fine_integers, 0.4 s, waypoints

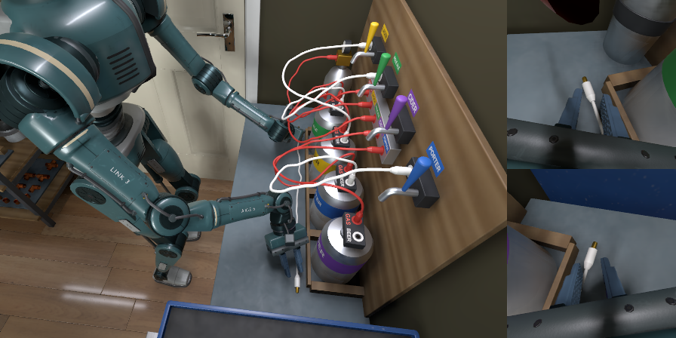R 552 -288 37, 30 -60 -74, -89 -46 1, 28. L 559 286 42, 38 71 -60, 88 -47 0, 28. Base. Camera 454 -582 839, -5 63 -78, 99 10 2
55239,-28820,3702,22465,-13620,8569,2843,55871,28629,4152,-21082,-12685,-10616,2844,0,0,0

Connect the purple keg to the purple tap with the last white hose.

56292,-31235,1691,22363,-13730,8619,2843,56683,30478,1788,-21089,-12683,-10621,2845,55,-2,2
